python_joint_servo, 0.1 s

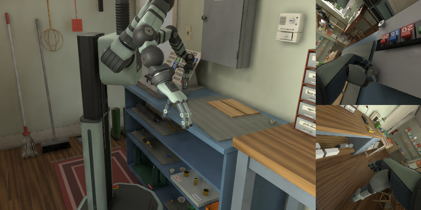R joints 141 5 -78 121 -50 3 -4, 343 -537 248, 0 0 -100, 77 -64 0, 81, tips 13 -10 103, 18 89 104, 3 90 105, -11 90 102. L joints 114 50 -32 65 -67 -61 -103, 349 490 65, 1 -1 -100, 14 99 -1, 20, tips 13 -23 104, 20 -56 105, 5 -54 105, -8 -36 47. Torso joints 753. Base. Camera 372 -1307 566, -11 94 -33, 99 12 1
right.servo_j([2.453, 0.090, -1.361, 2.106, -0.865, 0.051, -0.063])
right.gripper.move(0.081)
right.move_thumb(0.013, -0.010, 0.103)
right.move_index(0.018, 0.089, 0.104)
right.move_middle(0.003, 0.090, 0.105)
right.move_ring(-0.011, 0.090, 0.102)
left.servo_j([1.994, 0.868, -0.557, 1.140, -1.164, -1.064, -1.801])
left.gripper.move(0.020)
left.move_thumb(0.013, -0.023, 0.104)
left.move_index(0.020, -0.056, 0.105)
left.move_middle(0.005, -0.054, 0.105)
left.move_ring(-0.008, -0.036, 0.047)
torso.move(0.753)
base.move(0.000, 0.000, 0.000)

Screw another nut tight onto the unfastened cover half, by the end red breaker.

right.servo_j([2.454, 0.091, -1.361, 2.106, -0.866, 0.052, -0.064])
left.servo_j([2.005, 0.867, -0.572, 1.154, -1.164, -1.053, -1.796])
left.gripper.move(0.005)
left.move_thumb(0.015, -0.039, 0.099)
left.move_index(0.019, -0.048, 0.103)
left.move_middle(0.005, -0.045, 0.102)
